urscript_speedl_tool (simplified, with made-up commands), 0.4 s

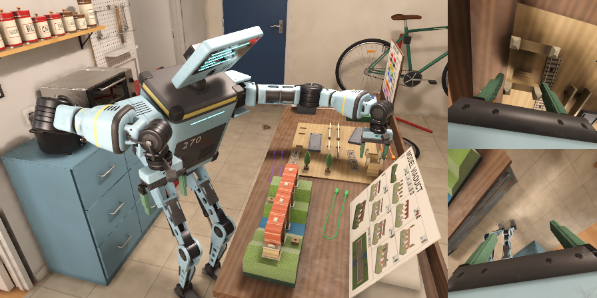R -192 572 751, 0 100 0, -74 0 -67, 110. L 600 726 1208, 0 100 1, -95 0 30, 76. Base. Camera 788, -2 48 88, 100 5 0

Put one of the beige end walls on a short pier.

right: speedl(in_tool([0.000, 0.000, 0.000, 0.00, 0.00, 0.00]), a=5)
right: rq_move(0)
left: speedl(in_tool([0.000, 0.001, 0.006, 0.00, 0.00, 0.00]), a=5)
left: rq_move(80)
set_base([0.000, 0.000, 0.000])
